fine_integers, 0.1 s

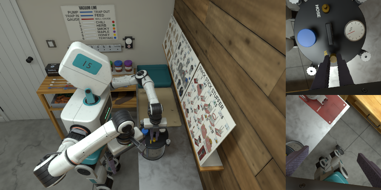R 359 -338 1294, 0 0 -100, -72 -70 0, 128. L 450 -53 1076, 0 0 -100, 98 19 0, 18. Base. Camera 481 -702 1997, -11 75 -66, 99 15 -1
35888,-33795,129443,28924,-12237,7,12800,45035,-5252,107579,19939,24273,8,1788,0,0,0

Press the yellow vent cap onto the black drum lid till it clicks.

35910,-33766,129455,28923,-12236,8,12800,44945,-5202,107163,19941,24262,22,47,8,-2,1
